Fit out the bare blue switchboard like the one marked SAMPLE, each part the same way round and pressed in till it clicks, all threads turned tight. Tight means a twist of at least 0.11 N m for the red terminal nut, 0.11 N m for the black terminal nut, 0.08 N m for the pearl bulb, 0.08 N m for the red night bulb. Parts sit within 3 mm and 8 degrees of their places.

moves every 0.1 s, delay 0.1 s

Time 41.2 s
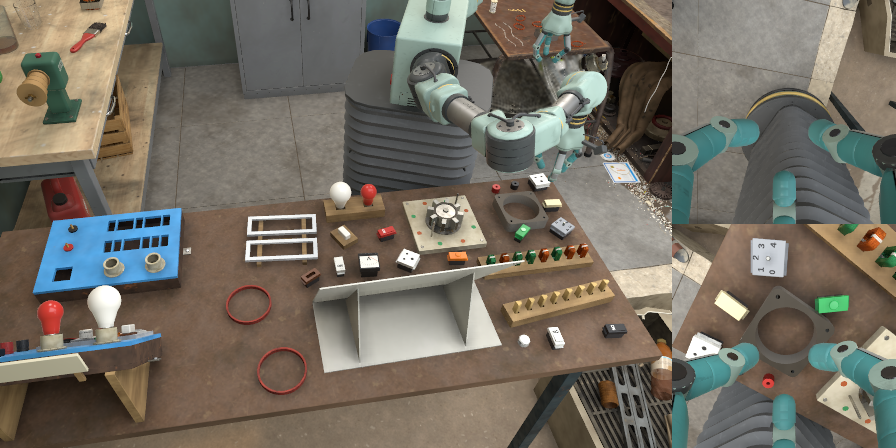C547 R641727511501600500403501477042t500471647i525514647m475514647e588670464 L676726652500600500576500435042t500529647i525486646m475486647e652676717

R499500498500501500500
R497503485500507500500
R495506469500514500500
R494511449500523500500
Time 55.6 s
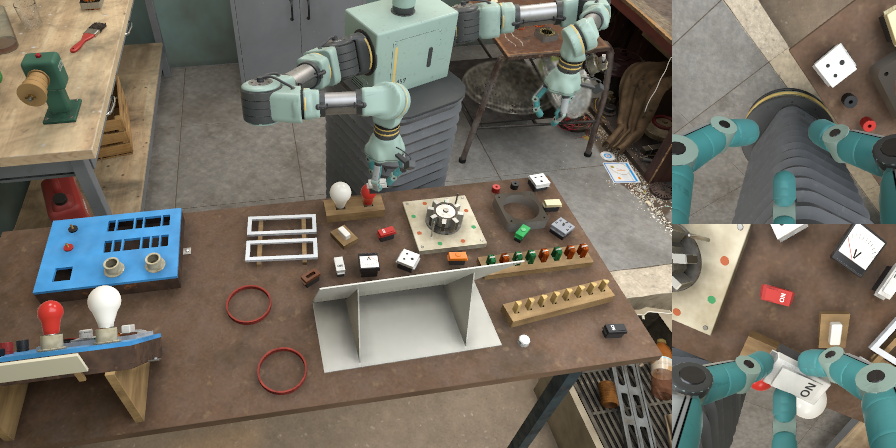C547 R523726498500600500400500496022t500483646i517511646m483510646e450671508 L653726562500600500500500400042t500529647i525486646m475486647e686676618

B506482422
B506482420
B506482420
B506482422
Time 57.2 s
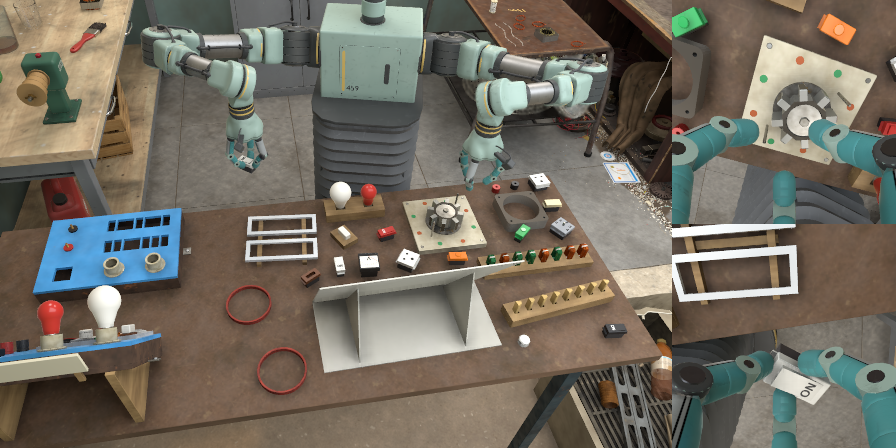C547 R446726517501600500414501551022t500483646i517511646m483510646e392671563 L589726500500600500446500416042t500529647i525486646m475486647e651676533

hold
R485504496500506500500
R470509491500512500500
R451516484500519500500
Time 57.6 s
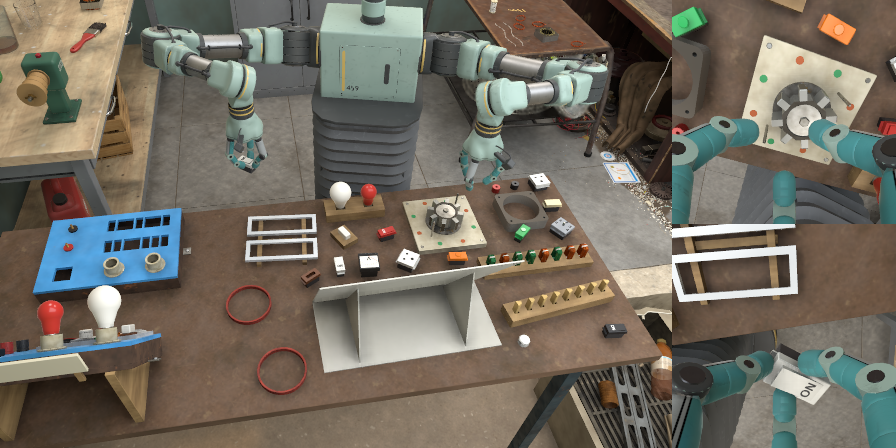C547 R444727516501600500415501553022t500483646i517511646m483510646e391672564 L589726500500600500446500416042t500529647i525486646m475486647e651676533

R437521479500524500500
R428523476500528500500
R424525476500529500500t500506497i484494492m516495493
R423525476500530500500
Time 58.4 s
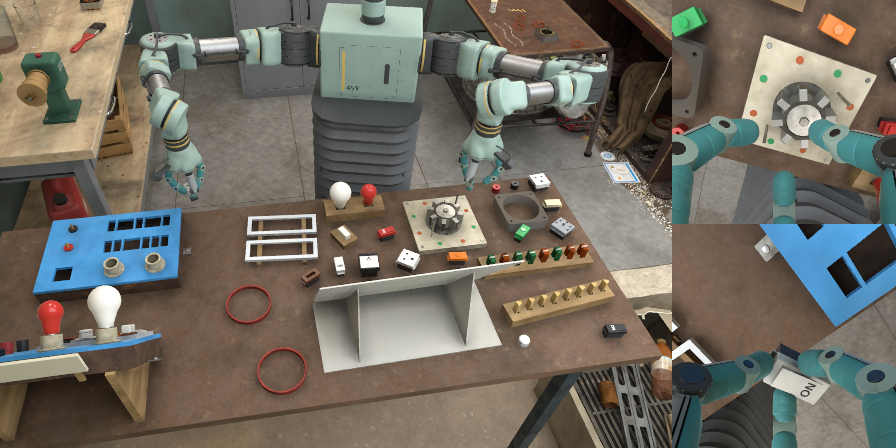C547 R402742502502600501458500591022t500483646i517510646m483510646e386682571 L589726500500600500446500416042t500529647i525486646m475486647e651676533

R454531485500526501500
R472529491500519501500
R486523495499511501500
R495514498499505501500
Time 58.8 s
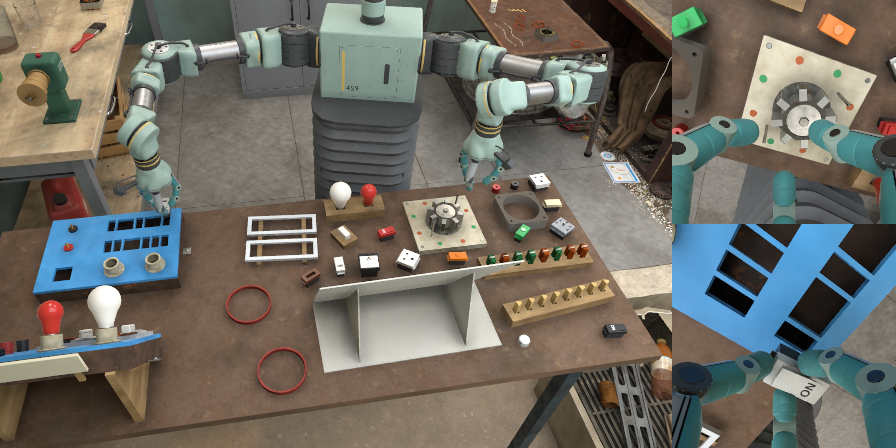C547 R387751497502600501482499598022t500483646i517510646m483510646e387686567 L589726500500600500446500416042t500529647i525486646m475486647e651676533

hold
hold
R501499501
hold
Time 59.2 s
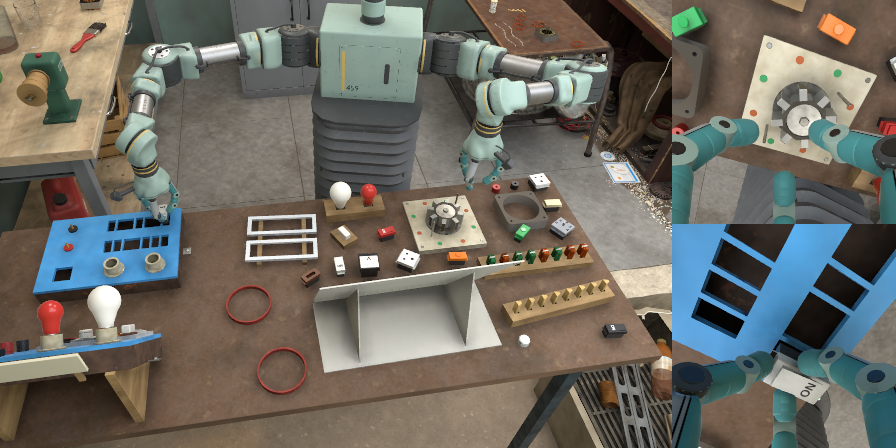C547 R387754497501600500485500599022t500483646i517510646m483510646e387687567 L589726500500600500446500416042t500529647i525486646m475486647e651676533

hold
hold
hold
R500498501
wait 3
R501499501
R502500501501499501500
R502502501
R502504501
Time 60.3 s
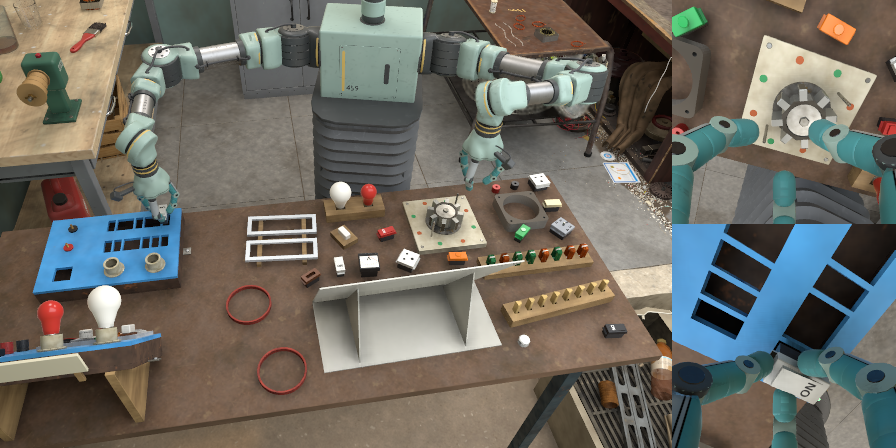C547 R387754497501600501484499599022t500483646i517510646m483510646e387687567 L589726500500600500446500416042t500529647i525486646m475486647e651676533

R501505501
R501505501
R501504501
R501503501
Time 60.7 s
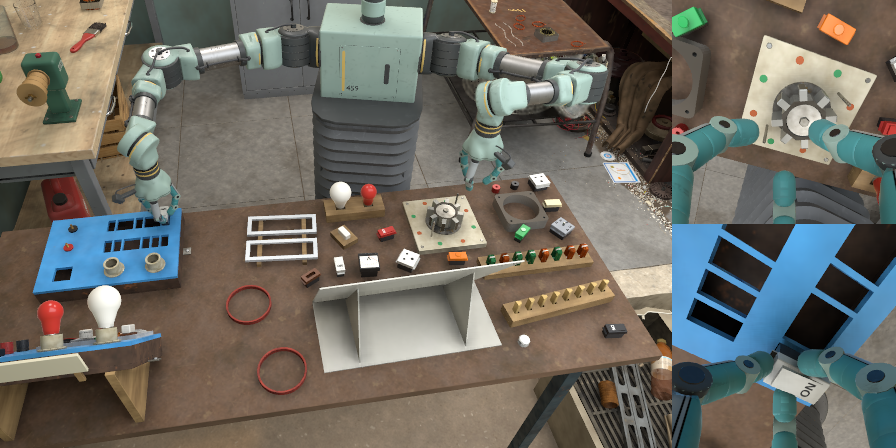C547 R387756497500600501484499599022t500483646i517510646m483510646e388687567 L589726500500600500446500416042t500529647i525486646m475486647e651676533

hold
hold
hold
hold
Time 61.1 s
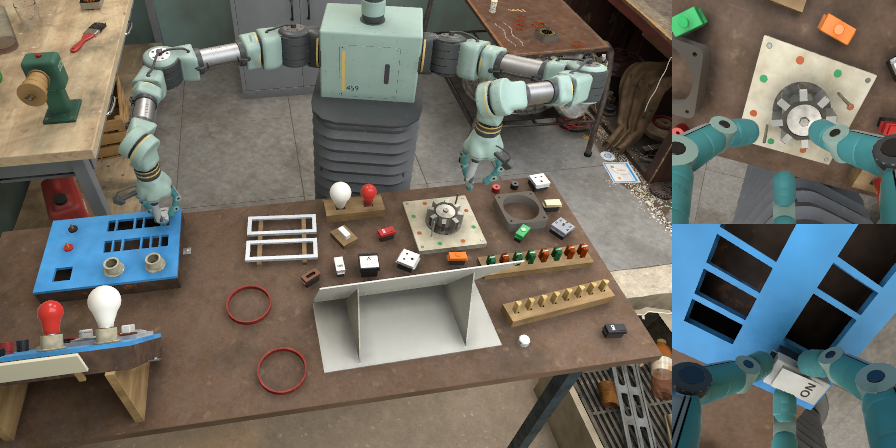C547 R387757497500600501484499599022t500483646i517510646m483510646e388688566 L589726500500600500446500416042t500529647i525486646m475486647e651676533

hold
R500499502
R500500502
hold
Rt500505498m517496492
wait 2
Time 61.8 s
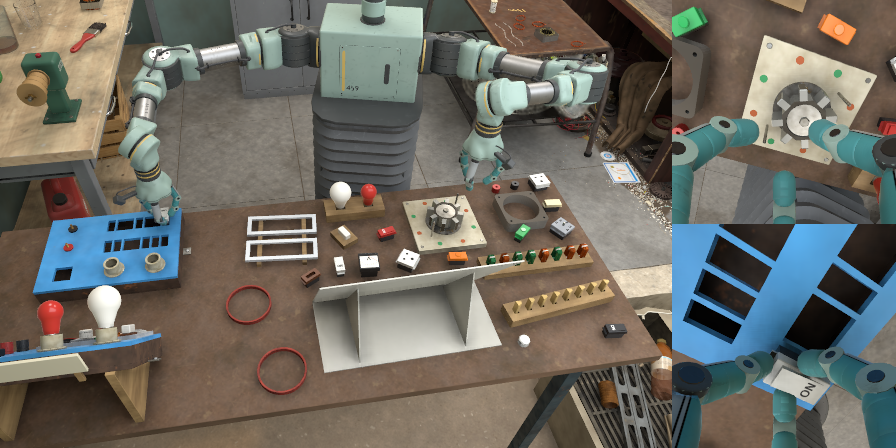C547 R387757497500600501484499599022t500483646i517510646m483510646e388688567 L589726500500600500446500416042t500529647i525486646m475486647e651676533

R500502501
R500505501
R500508501
R500509501
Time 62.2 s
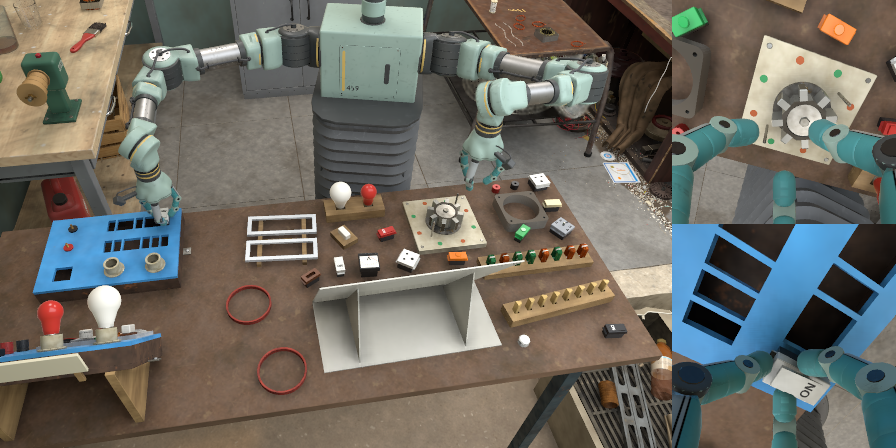C547 R387758497500600501484499599022t500482646i517510646m484510646e388688566 L589726500500600500446500416042t500529647i525486646m475486647e651676533

R500508502
hold
hold
hold
R500501502t500503499i491498497m508498497
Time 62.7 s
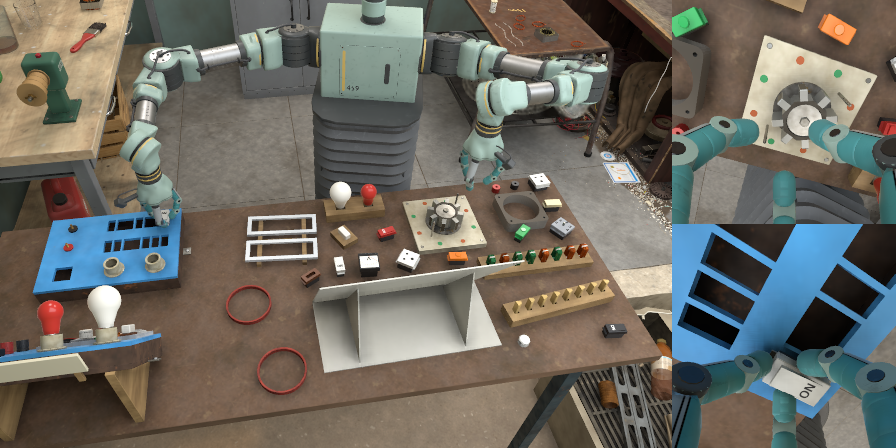C547 R387759497500600501484499599023t500481647i518510646m482510646e388689566 L589726500500600500446500416042t500529647i525486646m475486647e651676533

R500500502t500501500i499500500m501500500
Rt500499500i501501500m499501500
R500499502t500497500i502501500m498502500
Rt500496500i503502500m497502500
R500498501t500496500i503502500m497502500
R500494501m498502500
R501490501i501501500m500501500
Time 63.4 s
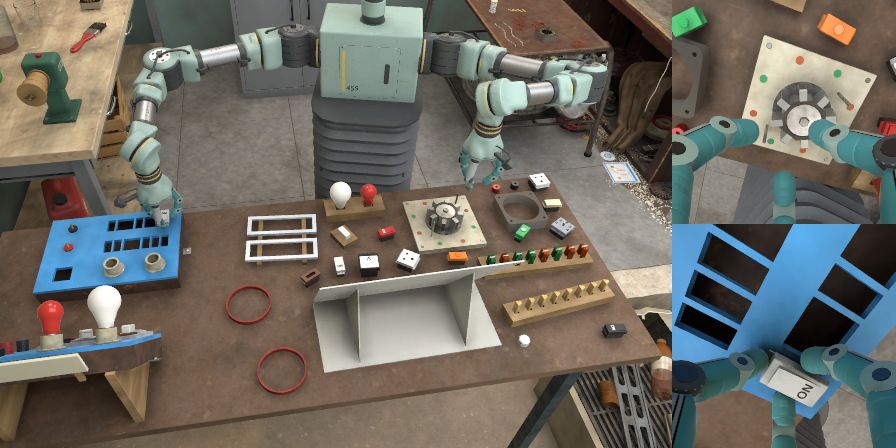C547 R387760497500600501484499599031t500477647i521512646m479512646e388689567 L589726500500600500446500416042t500529647i525486646m475486647e651676533

R501485502499500500500t500498500
R500483504m500500501
R500486508m499500500
R500490510499500500500m499500500
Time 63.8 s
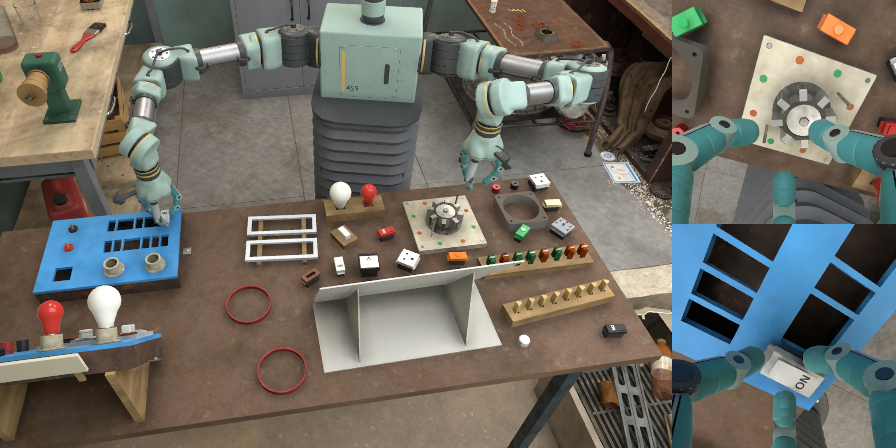C547 R387756498500600501484499599033t500475647i521512646m479513647e387687568 L589726500500600500446500416042t500529647i525486646m475486647e651676533

R500495509i501500500
hold
hold
hold
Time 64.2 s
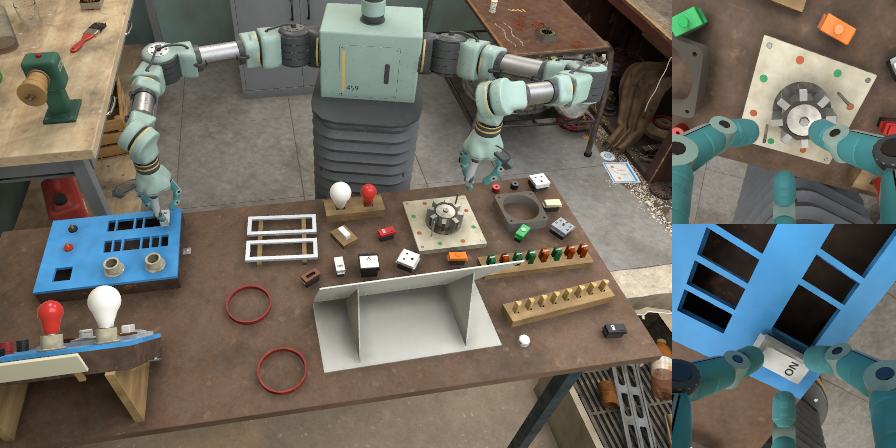C547 R386754500500600500484500599034t500475647i522512646m478513646e386687570 L589726501500600500446500416042t500529647i525486646m475486647e651676533

hold
R500498501500492500500t500505500i496498500m504498500
R498497500500484500500
R497497500500473500500t500505500i496498500m504498500
R497496499500466500500t500505500i496498500m504498500e503493494
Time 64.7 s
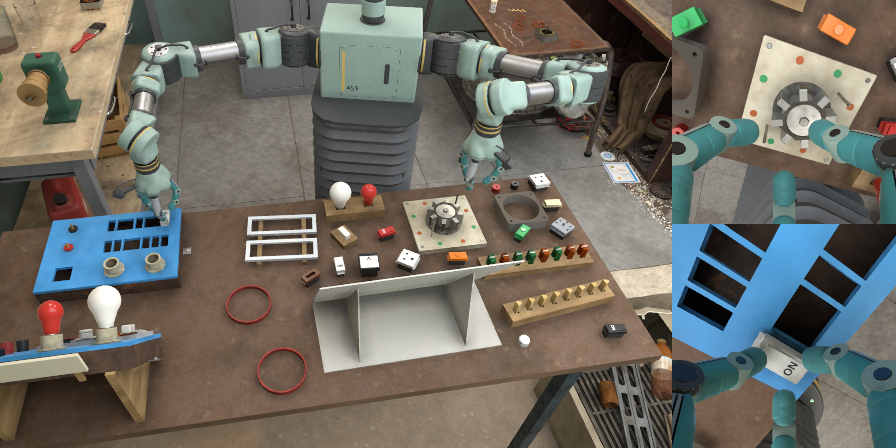C547 R386754500500600500475500597027t500479647i519511646m481511646e386687570 L589726500500600500446500416042t500529647i525486646m475486647e651676533

R497497500500465501500t500504500i496498500m504498500
R497497500500469501500t500501500i498499500m502499500
R498501501500479501500t500504498i495497498m504497498
R499505501500488500500t500501500i498499500m502499500
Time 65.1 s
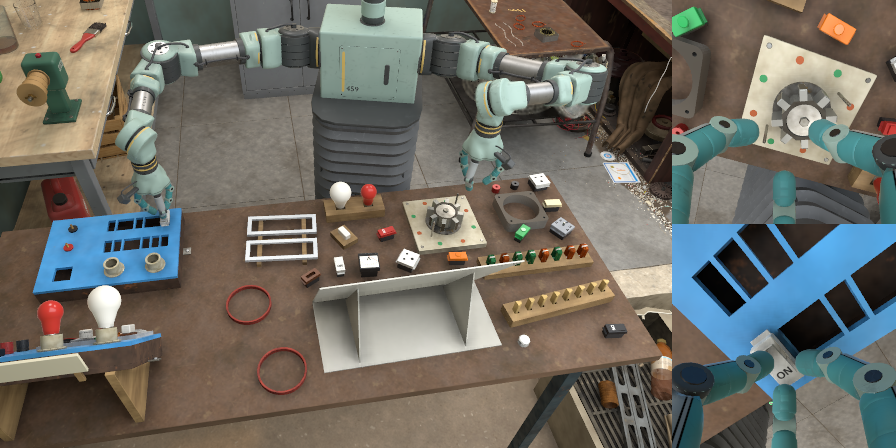C547 R385754500500600500443500582020t500483647i516509646m485509646e387685570 L589726500500600500446500416042t500529647i525486646m475486647e651676533

R500509501t500504499i496498498m504497498
R500511501t500506497i492496496m508495496
R501511501t500499501i501501501m499501501
R500514502i503501502m497502502
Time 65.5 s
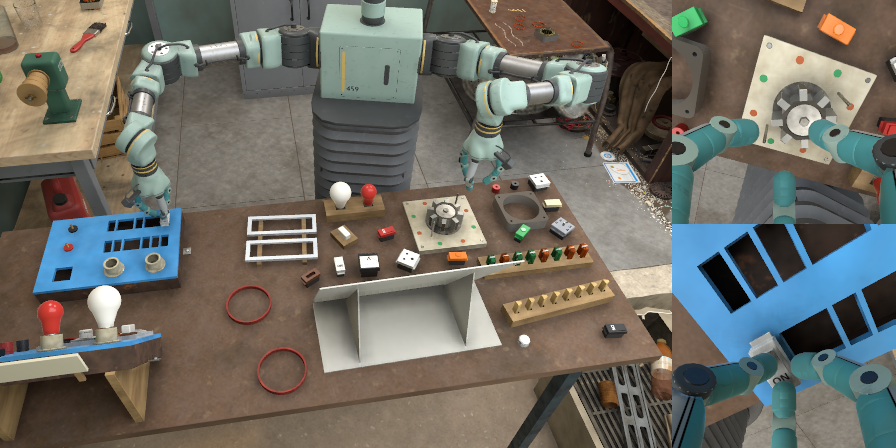C547 R385756499500600500437500578007t500488644i510506644m490506644e387686569 L589726500500600500446500416042t500529647i525486646m475486647e651676533

R499514503t500494504
R499516503t500497502i498499499m500500501
Rt500501500i492496496m504497498
Rt500502499i489494494m507495497
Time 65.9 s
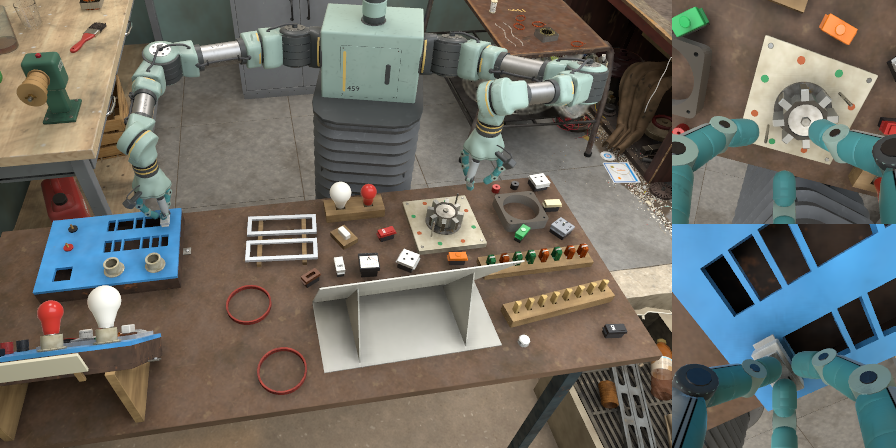C547 R385757499500600499437501578008t500490643i512507646m490506644e387687569 L590726501500600499446499416042t500529647i525486646m475486647e651676533

Ri492496496
Rt500501500i495497497
Rt500501501i495497497m505496498
Rt500502501i494497497
hold
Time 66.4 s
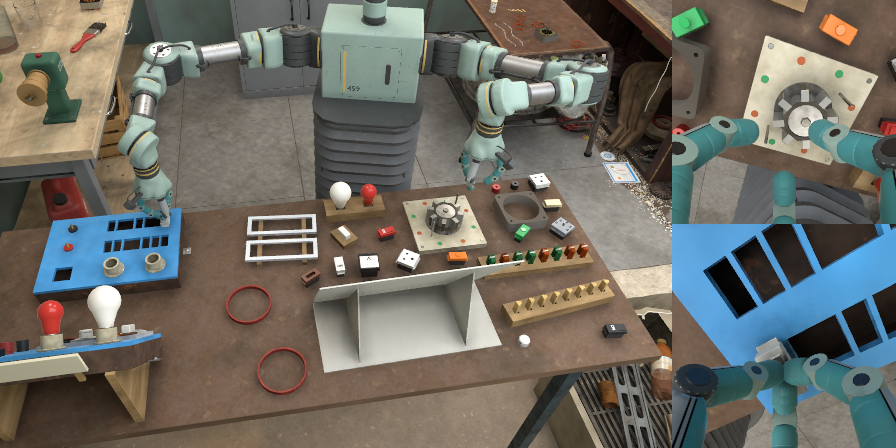C547 R386757498500600498437502578000t500492642i507503643m494504642e387687569 L590726501500600500446500416042t500529647i525486646m475486647e651676533

R496514506
R496515506t500500501i495498498m504497499
R496516506t500499502i497499499m501498500
R496517506t500497503i499500500m499499501
Rt500496503i501501500m498501501
Rt500495504i502501501m497501502
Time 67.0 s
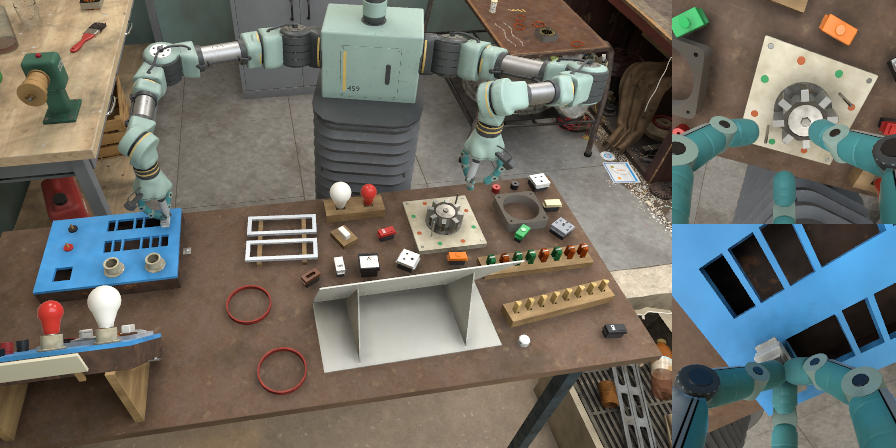C547 R386758499500600499437501578000t500493641i507504644m494504642e387687569 L590726501500600500446499416042t500529647i525486646m475486647e651676533

Rt500494504i502501501m496502503
Rm496501503
Rt500494504
hold
R496512504
R497505504502499501500t500490505i503502501m493503504
R499496503502498501500t500483506i510506502m486507505
R511486500502495500500t500479506i515509502m482510505
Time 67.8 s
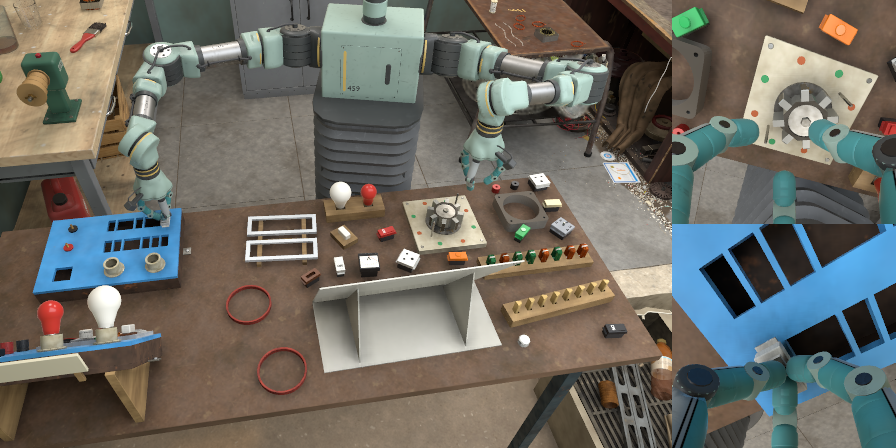C547 R385758499500600499437501577003t500492641i511506645m493504642e387687569 L590726501500600500446500416042t500529647i525486646m475486647e651676533

R527478494501494500500t500479505m482510504
R550478488501492500500t500482503
R567483484500492500500t500494501m496503500
R579490482500492500500t500499500m499501500
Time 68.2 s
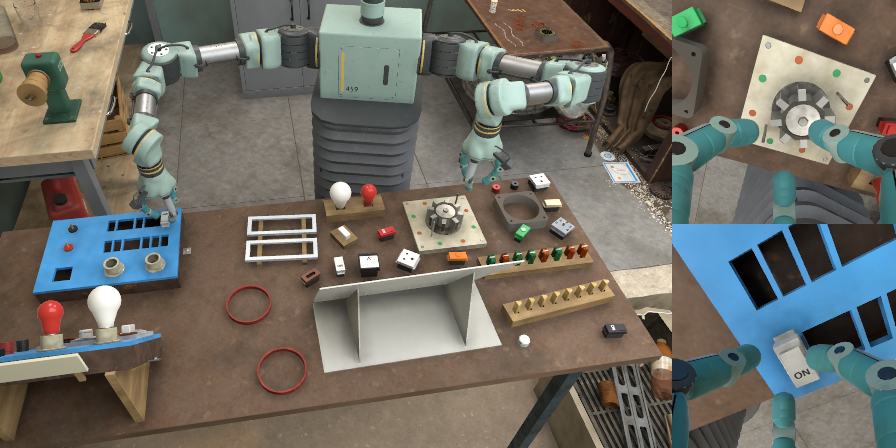C547 R394753497500600500432500573043t500469647i524514647m475514647e388684565 L589726500500600500446500416042t500529647i525486646m475486647e651676533

R583495481500492500500t500503500
R584498480501492500500
R585500480501492500500
R585500480501491500500
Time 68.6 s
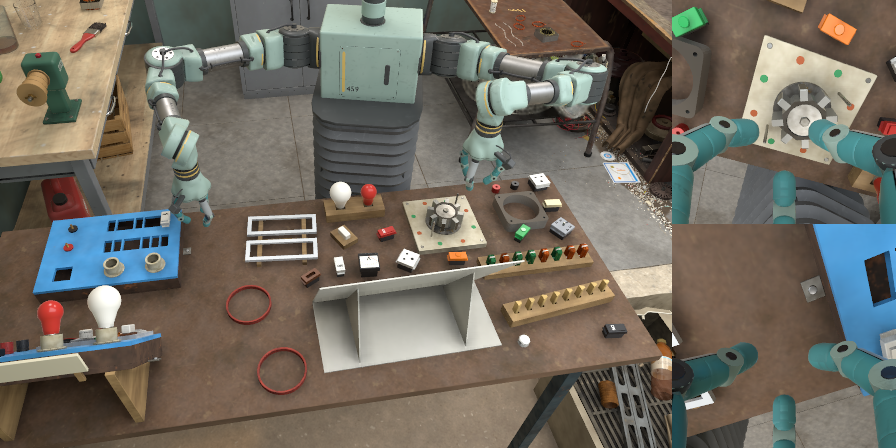C547 R419752490499600501426499567042t500471647i525514647m475515647e395683553 L589726500500600500446500416042t500529647i525486646m475486647e651676533

R585500480500491499500
R585499480500491499500
R585499480500492499500
R585499480500492499500
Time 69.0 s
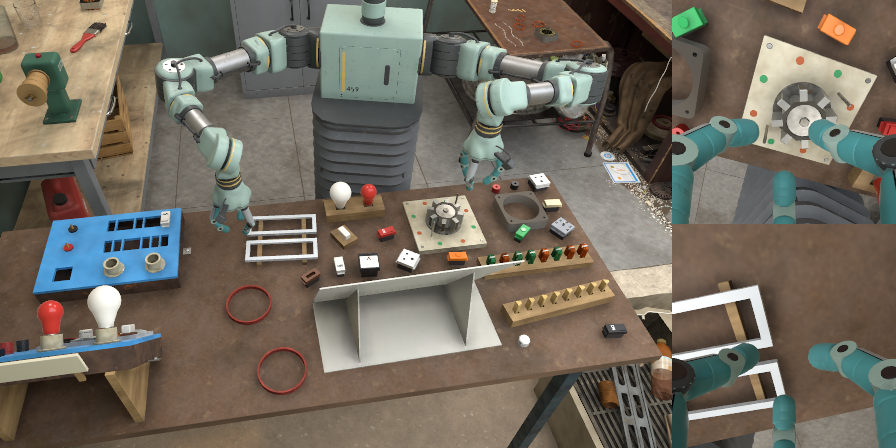C547 R445752483499600501420499559042t500471647i525514647m475515647e407683538 L589726500500600500446500416042t500529647i525486646m475486647e651676533

R585500480500492500500
R585500480500492500500
R584500480500492500500
R584500480500492499500
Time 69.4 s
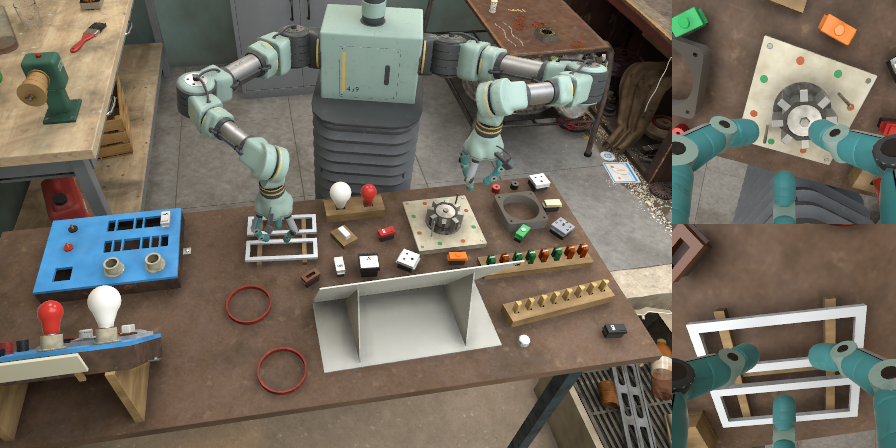C547 R471752476499600502415498553042t500471647i525514647m475515647e425683523 L589726500500600500446500416042t500529647i525486646m475486647e651676533

R581502481500492499500
R573508484499493499500
R561516487
R540524492499497500500
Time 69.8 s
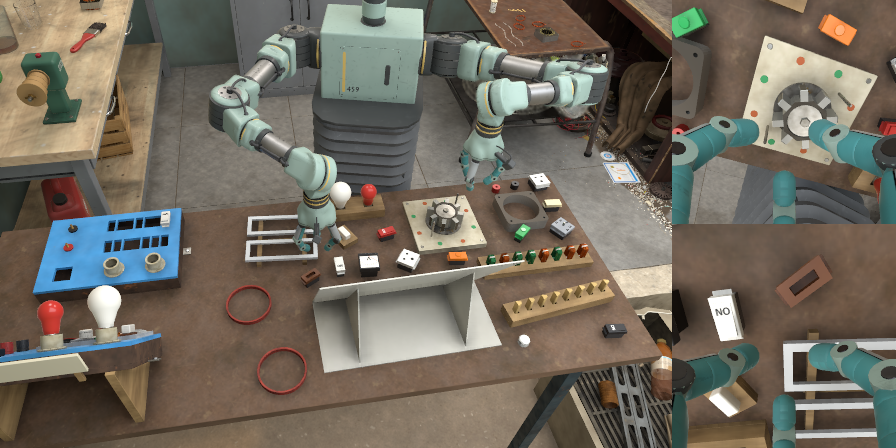C547 R495754470499600502411498545042t500471647i525514647m475515647e445685514 L589726500500600500446500416042t500529647i525486646m475486647e651676533

R522526496
R508521500
hold
hold
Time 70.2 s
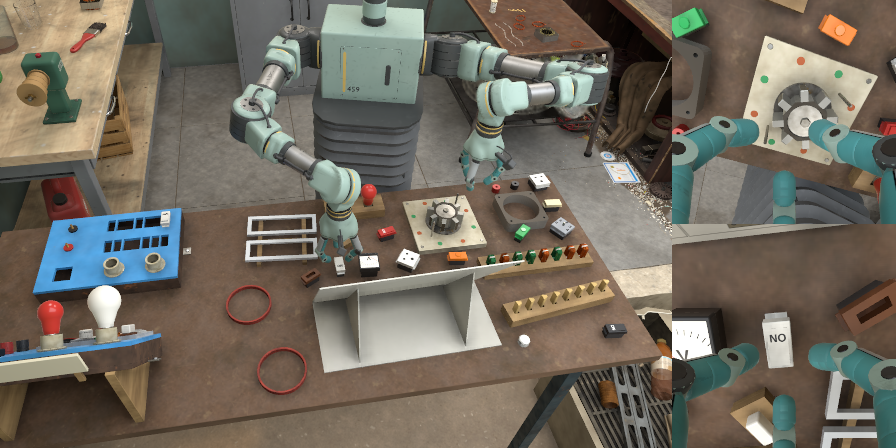C547 R503761468499600502410498544042t500471647i525514647m475515647e451690512 L589726500500600500446500416042t500529647i525486646m475486647e651676533

hold
hold
hold
hold
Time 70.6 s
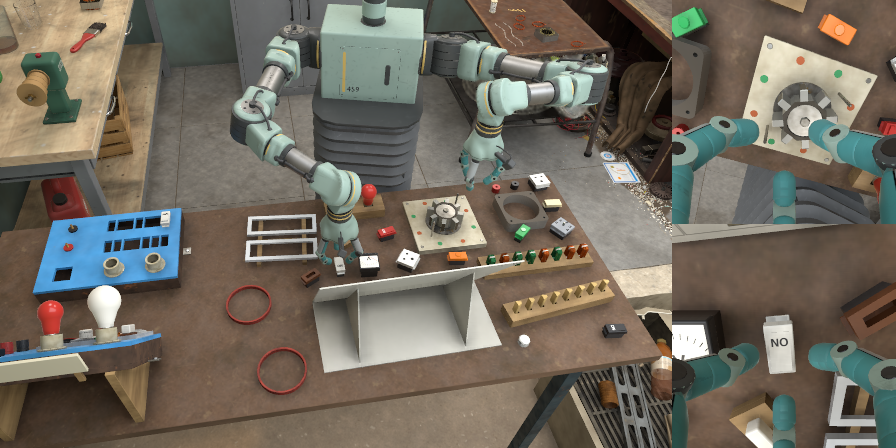C547 R503762468499600502410499544042t500471647i525514647m475515647e451690512 L589726500500600500446500416042t500529647i525486646m475486647e651676533

hold
R498498501
hold
R498498501
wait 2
R499499499500510500500t500503499i496498499m504498499
R500499498500521500500t500507498i492495497m508495497
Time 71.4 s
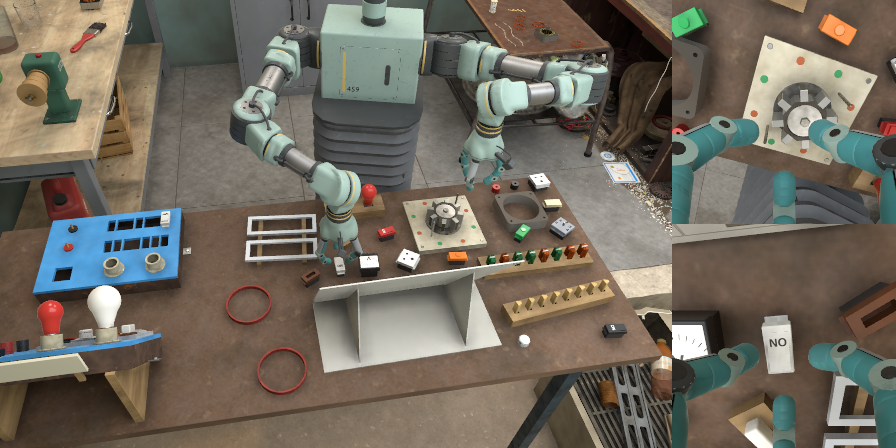C547 R503762468499600502410499544042t500471647i525514647m475515647e450690512 L589726500500600500446500416042t500529647i525486646m475486647e651676533

R501500496499535500500t500503499i497498499m504498499
R502500495499545500500t500499501i502501501m499500501
R502500494499551500500
R502500494499553500500t500498501
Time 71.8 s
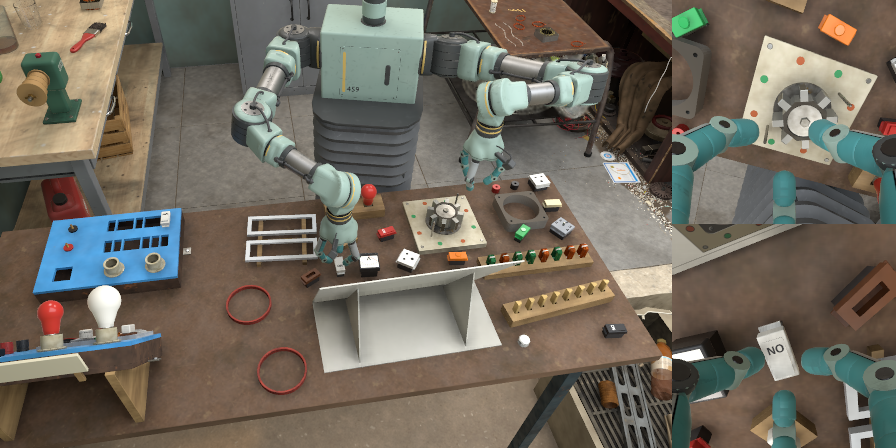C547 R504762466500600501432499573034t500474646i522513646m479513646e452692512 L589726500500600500446500416042t500529647i525486646m475486647e651676533

R501500495499548500500m499501500
R501501496499541500500
R501505497499528500500
R500511499
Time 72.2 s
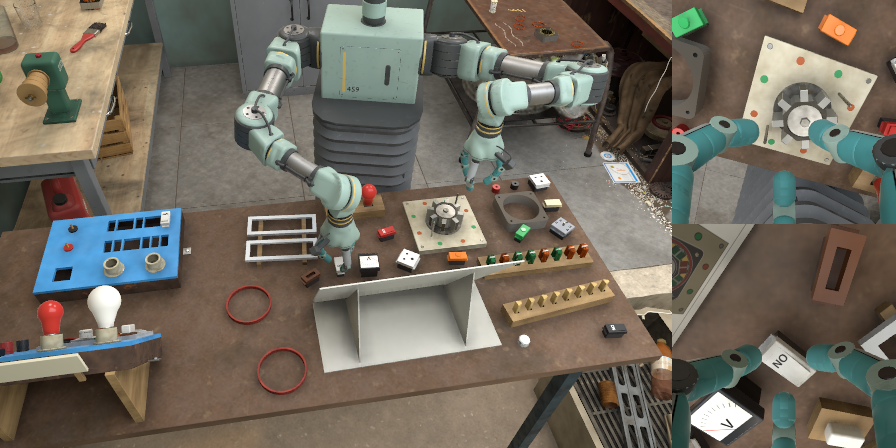C547 R504763464500600501475499597038t500473647i524514647m477513647e453694512 L589726500500600500446500416042t500529647i525486646m475486647e651676533

R500514501
R499513501
hold
hold
